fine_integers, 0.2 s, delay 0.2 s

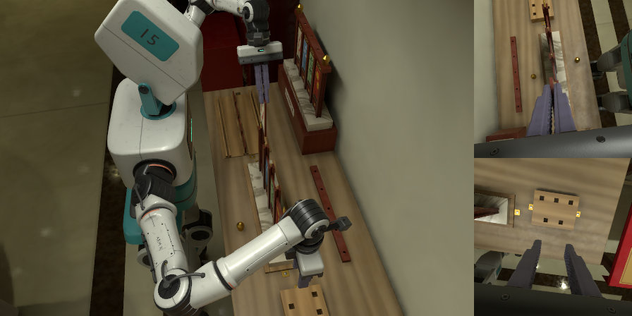R 402 -450 1096, 0 0 -100, 6 -100 0, 40. L 381 77 1211, 3 -43 -90, -100 -6 0, 5. Base. Camera 261 -856 2029, 1 65 -76, 99 -9 -6
40190,-44962,109587,-31364,-963,6,3967,38054,7741,121083,20378,-19164,4689,494,0,0,0

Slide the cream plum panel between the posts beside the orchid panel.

40199,-44943,109564,-31344,-961,20,3967,37984,7042,118918,20380,-19166,4685,0,-7,-1,-1
